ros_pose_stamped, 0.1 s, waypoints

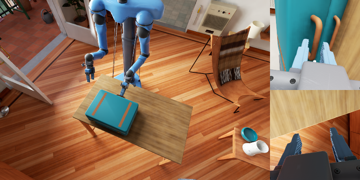R 491 -153 160, 47 14 -87, 88 0 47, 60. L 487 185 94, 88 0 -47, -47 0 -88, 27. Base. Camera 1097 530 1310, -50 -17 -85, -39 92 4
right_pose: {position: {x: 0.4914, y: -0.1528, z: 0.1604}, orientation: {x: 0.672, y: 0.696, z: 0.219, w: 0.125}}
right_gripper: {position: 0.0600}
left_pose: {position: {x: 0.4867, y: 0.1854, z: 0.0938}, orientation: {x: -0.606, y: 0.604, z: -0.367, w: 0.364}}
left_gripper: {position: 0.0269}
base: {forward: 0.0000, left: 0.0000, turn_left: 0.000}

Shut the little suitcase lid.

right_pose: {position: {x: 0.4911, y: -0.1527, z: 0.1604}, orientation: {x: 0.672, y: 0.696, z: 0.219, w: 0.125}}
left_pose: {position: {x: 0.4634, y: 0.1898, z: 0.1110}, orientation: {x: -0.607, y: 0.608, z: -0.364, w: 0.361}}
left_gripper: {position: 0.0449}
base: {forward: -0.0001, left: 0.0005, turn_left: 0.000}
